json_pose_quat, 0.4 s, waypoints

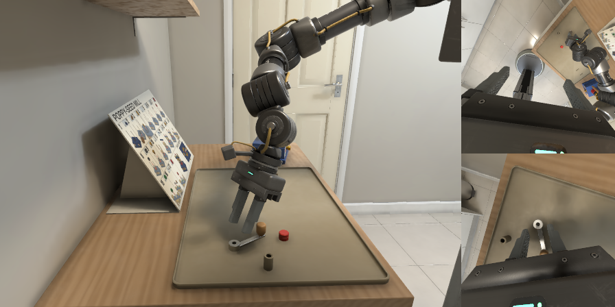R 579 -272 923, 42 2 -91, 5 -100 0, 37. L 454 -50 1432, 0 0 -100, 0 -100 0, 110. Base. Camera 876 193 1275, -48 -81 -34, -86 51 -1
{"right": {"position": [0.579, -0.272, 0.923], "rotation": [0.005, -0.976, -0.025, -0.215], "gripper": 0.037}, "left": {"position": [0.454, -0.050, 1.432], "rotation": [0.001, -1.000, 0.000, 0.000], "gripper": 0.110}, "base": [0.000, 0.000, 0.000]}

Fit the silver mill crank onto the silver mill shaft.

{"right": {"position": [0.597, -0.270, 0.882], "rotation": [0.006, -0.976, -0.029, -0.215]}, "left": {"position": [0.454, -0.049, 1.431]}}
